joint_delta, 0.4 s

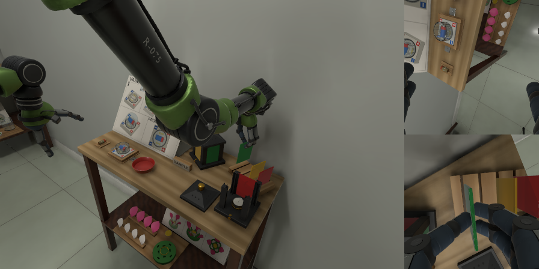R joints 10 28 61 32 -73 100, 677 -293 975, 8 -15 -98, -48 -87 10, 0, tips 0 -7 145, 12 9 146, -12 8 146. L joints 3 -35 136 0 -111 0, 291 234 1028, 50 3 -86, -86 -6 -50, 126, tips 0 75 145, 12 -74 147, -12 -74 147. Torso joints 816. Camera -63 -474 1457, 76 39 -52, 48 -87 6

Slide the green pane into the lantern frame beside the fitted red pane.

R563388782516298456500t500514493i500489495m500488495
